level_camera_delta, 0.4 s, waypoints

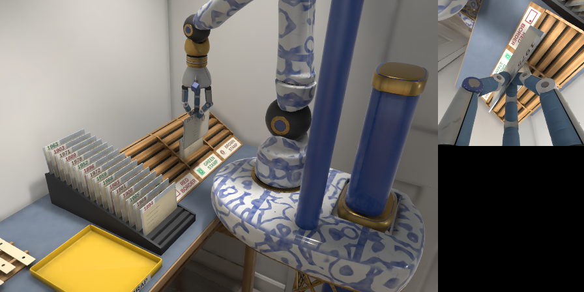R -54 443 1029, 0 100 1, -87 -1 49, 0, tips 0 -9 146, 6 4 146, -6 4 146. Base. Camera 704, 2 47 88, 100 -3 0

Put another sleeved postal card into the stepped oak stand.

R502495659503500498500t500508496i491494494m509494494 B500500500
